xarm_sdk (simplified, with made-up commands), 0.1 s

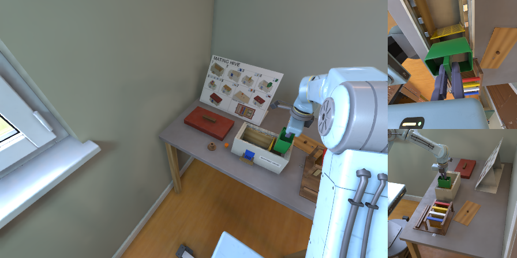R 572 146 178, 1 0 -100, 100 0 1, 9. Base. Camera 8 228 640, 59 38 -72, 54 -84 0
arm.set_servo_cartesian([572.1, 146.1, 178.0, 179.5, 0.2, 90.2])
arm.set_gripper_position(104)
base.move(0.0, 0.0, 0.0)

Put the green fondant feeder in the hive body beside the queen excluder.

arm.set_servo_cartesian([571.3, 145.6, 171.0, 179.5, 0.1, 90.2])
arm.set_gripper_position(0)
base.move(0.0, -0.2, 0.0)
